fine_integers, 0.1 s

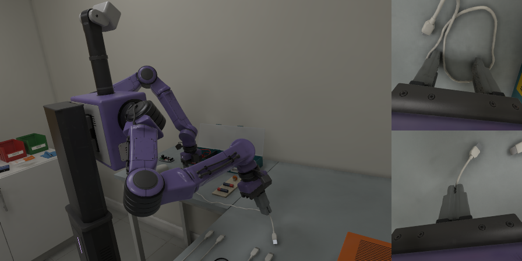R 291 -526 70, 19 -24 -95, -97 10 -22, 2. L 397 -18 13, 0 0 -100, 99 -12 0, 58. Base. Camera -336 -1012 573, 60 76 -26, 76 -64 -12
29068,-52600,7022,20448,-23122,4860,233,39694,-1791,1324,-23470,-20883,-5,5753,0,0,0

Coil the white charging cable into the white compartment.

29067,-52541,7068,20441,-23115,4871,0,40550,957,1307,-25679,-18191,-31,6353,6,0,0
